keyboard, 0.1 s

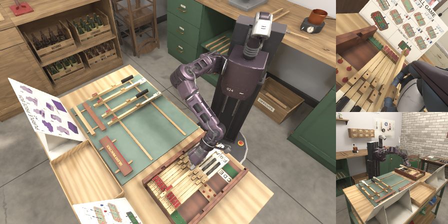R 130 861 377, -2 100 1, -77 -1 -64, 11, tips 14 22 91, 15 54 92, 6 38 54, -8 35 49, -18 34 44. Base. Camera 967, 0 78 62, 100 0 0

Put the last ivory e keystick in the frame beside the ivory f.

> d13 f3 s18 x11
